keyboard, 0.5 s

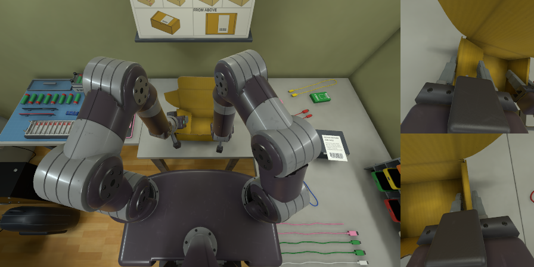R 107 713 407, 14 80 58, 99 -16 -1, 25. L -93 671 414, 19 76 62, 98 -21 -3, 50. Base. Head 0 63. Camera 1540, 0 89 45, 100 0 0

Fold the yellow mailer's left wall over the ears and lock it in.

R> x1 L> a8 f32 i1 j22 x1
